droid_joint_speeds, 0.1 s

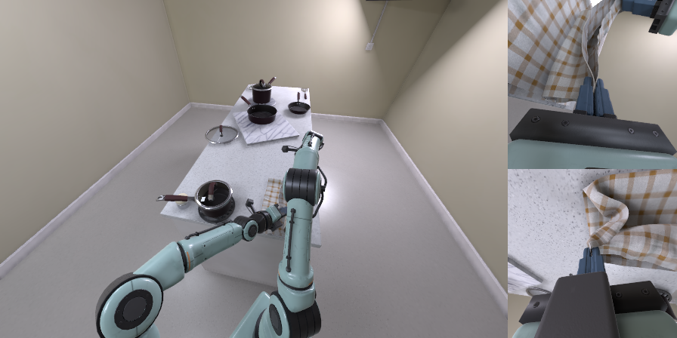R joints 28 22 -46 69 26 66 68, 262 -653 1024, 23 -8 -97, -58 79 -20, 2. L joints -35 59 39 96 -20 2 -136, 164 -426 1023, -15 -87 -46, -30 -40 86, 7. Torso joints 332. Camera 10 -61 1623, 48 -54 -69, -75 -67 0

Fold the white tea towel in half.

[0.08, 0.20, 0.06, -0.13, 0.11, 0.14, 0.14, 1.00, 0.04, -0.01, -0.13, 0.05, -0.03, -0.03, 0.02, 0.94, 0.000]
